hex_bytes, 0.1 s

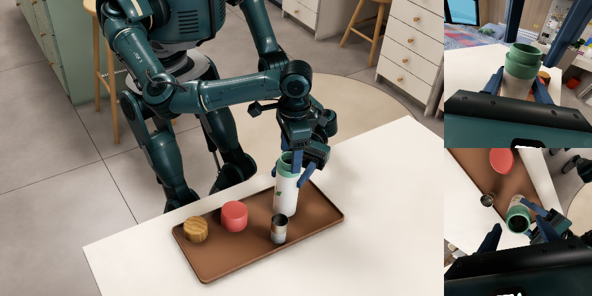R 151 747 829, 2 100 -1, -18 1 98, 72. L 150 812 829, -54 12 -83, -84 0 55, 57. Camera 1754, -1 66 76, 100 1 0

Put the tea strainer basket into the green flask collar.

8497D571585D7AC5CB591800800800800800800933
